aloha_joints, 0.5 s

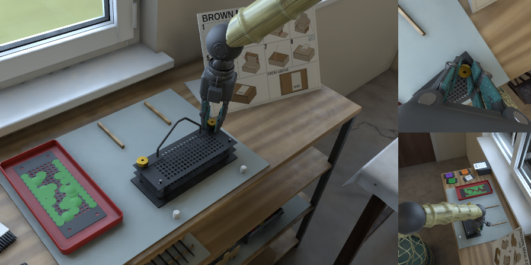R joints 149 25 4 111 -36 -42 87, 682 -350 92, 0 1 -100, -93 -36 -1, 24. Torso joints 524. Base. Camera 283 406 798, 37 -65 -66, -82 -57 9
[2.597, 0.440, 0.071, 1.939, -0.620, -0.736, 1.513, 0.21, 0.524, 0.000, 0.000, 0.000]

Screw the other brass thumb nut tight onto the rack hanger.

[2.602, 0.314, -0.023, 1.937, -0.414, -0.680, 1.935, 0.13, 0.524, 0.000, 0.000, 0.000]
